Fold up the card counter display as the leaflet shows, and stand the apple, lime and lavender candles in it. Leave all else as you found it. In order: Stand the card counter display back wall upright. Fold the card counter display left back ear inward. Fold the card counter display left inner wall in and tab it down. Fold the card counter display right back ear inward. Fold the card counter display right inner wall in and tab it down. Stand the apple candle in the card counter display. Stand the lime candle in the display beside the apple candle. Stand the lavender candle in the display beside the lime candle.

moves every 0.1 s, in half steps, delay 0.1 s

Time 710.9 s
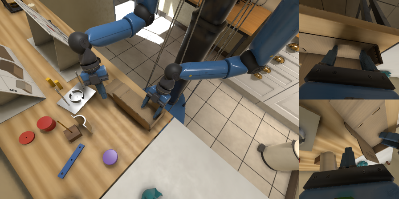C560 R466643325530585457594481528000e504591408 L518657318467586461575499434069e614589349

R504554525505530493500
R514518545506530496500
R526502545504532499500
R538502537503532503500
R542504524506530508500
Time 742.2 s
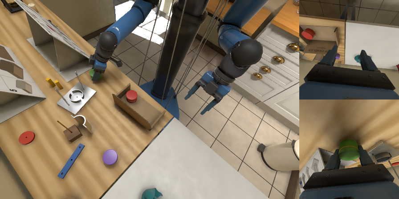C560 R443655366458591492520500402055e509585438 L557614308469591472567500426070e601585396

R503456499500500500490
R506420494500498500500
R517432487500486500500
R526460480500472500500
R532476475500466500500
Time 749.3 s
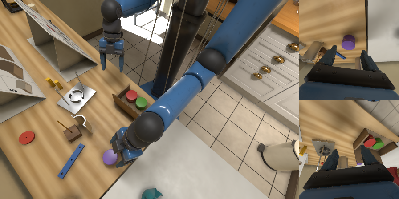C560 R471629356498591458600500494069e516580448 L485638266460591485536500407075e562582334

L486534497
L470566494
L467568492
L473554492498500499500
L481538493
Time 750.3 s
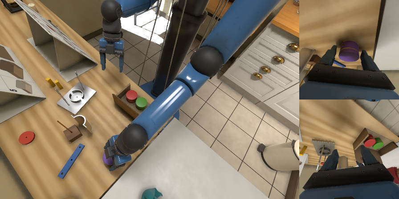C560 R472629356498591458600500494069e516580448 L478655264461591485536500407075e553576327

L500500500500500500460
L500500500500500500460
hold
hold
L500500500500500500460
L500500500500500500490
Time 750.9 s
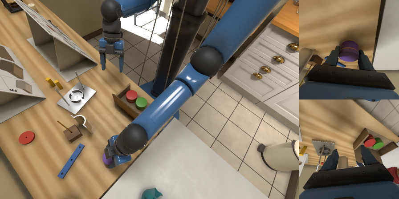C560 R471629356498591458600500494069e516580448 L478655264461591485536500407055e553576327

L500500500500500500490
L500492500500500500490
L501454503
L504416508500502500500
L519410530500514500500
L534420553500524500500
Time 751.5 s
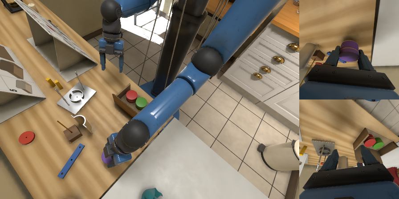C560 R471629356498591458600499494069e516580448 L478646264461591485536500407055e556578330

L542428566500528500500
L543430571502532501500
L545434571502532501500
L546438572500532500500
L550444575500534500500
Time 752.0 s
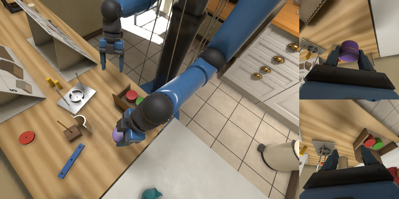C560 R472629356498591458600499494069e516580448 L489625281458591495511499401055e568586341

L553452578499534502500
L558464580494532506500
L560480581490532511500
L560500577489532513500
L555520566492532512500
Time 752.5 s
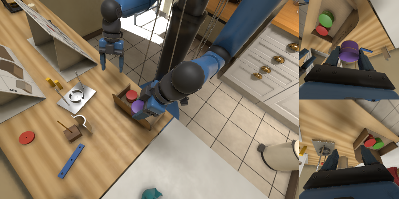C560 R471629356498591458600499494069e516580448 L504614302454589503481494402055e582591355

L549544552497532501500
L544566537503532491500
L536586524508530484500
L529592515508528484500
L521566507507520487500
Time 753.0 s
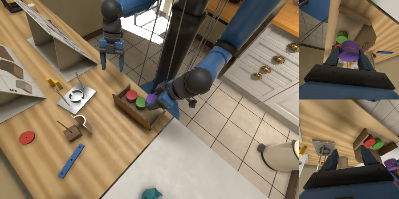C560 R472629356498591458600500494069e516580448 L517629315458589517453494412055e591591366

L511536504505512493500
L506514502
L504504501
L502500501498500499500
hold
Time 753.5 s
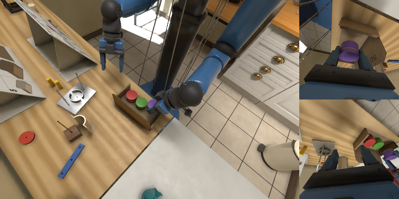C560 R472629356498591458600500494069e516580448 L520639316465591524443500418055e590591365

hold
hold
L500536500
L500570500
L500570500
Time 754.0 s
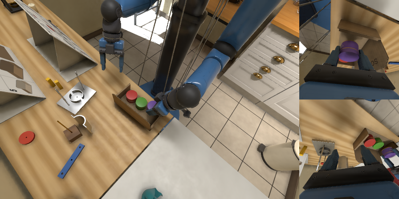C560 R471629356498591458600500494069e516580448 L520644317466591524443500418055e590591365

L500552500500500500514
L500530500
L501510498
hold
L500500500
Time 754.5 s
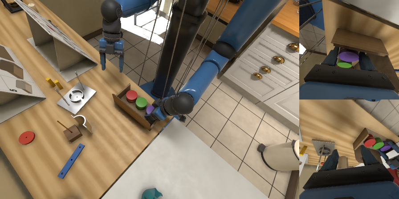C560 R471629356498591458600500494069e516580448 L520654316466591524443500418068e590591364

hold
hold
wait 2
L500452500
L503406503500498500500
L519402524500490500500
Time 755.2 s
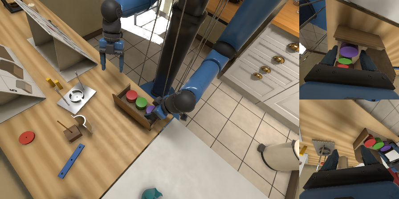C560 R471629356498591458600500494069e516580448 L520647316465591524443500418069e590591364

L537420545500482500500
L550438562500474500500
L558450574502468501500
L563456580502466501500
L558460574500468500500
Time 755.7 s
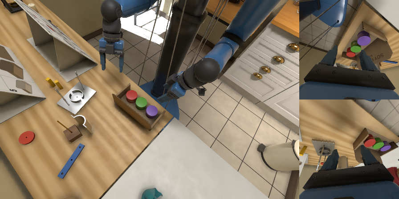C560 R472629356498591458600499494069e516580448 L532629331461591515463499407069e603589380

L537476545500480500500
L514492515
hold
hold
hold
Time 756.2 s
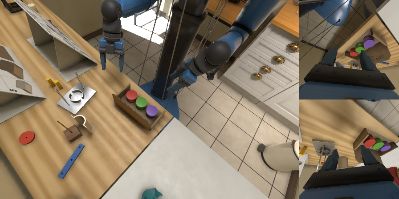C560 R471629356498591458600500494069e516580448 L538624339459591510475499403069e614583392

hold
L501500503
hold
hold
hold
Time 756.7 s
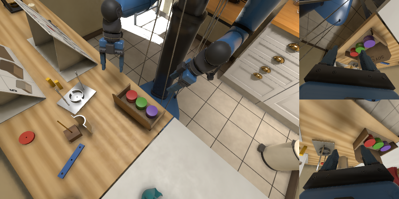C560 R472629356498591458600500494069e516580448 L538624339459591510475499403069e614583392

hold
hold
hold
hold
hold
hold
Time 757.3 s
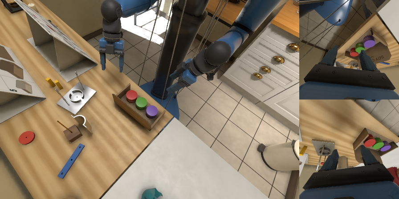C560 R472629356498591458600500494069e516580448 L538624339459591510475499403069e614583392

hold
hold
hold
hold
hold
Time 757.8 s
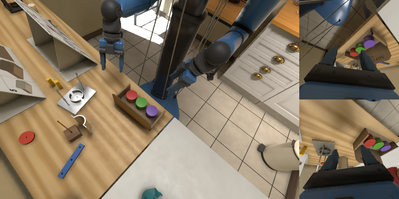C560 R471629356498591458600500494069e516580448 L538624339459591510475499403069e614583392

hold
hold
hold
hold
hold
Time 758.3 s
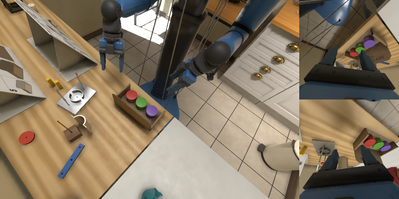C560 R472629356498591458600500494069e516580448 L538624339459591510475499403069e614583392

done
